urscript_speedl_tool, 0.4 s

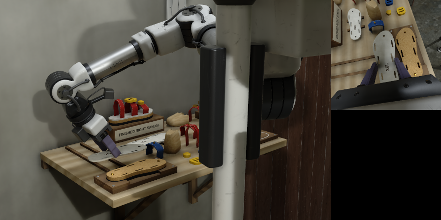R -158 422 1144, 42 84 34, 63 1 -78, 48. Base. Camera 1328, -1 27 96, 100 3 0

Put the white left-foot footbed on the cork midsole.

speedl(in_tool([0.008, 0.146, 0.021, 0.02, 0.00, -0.03]), a=5)
rq_move(152)
set_base([0.000, 0.000, 0.000])
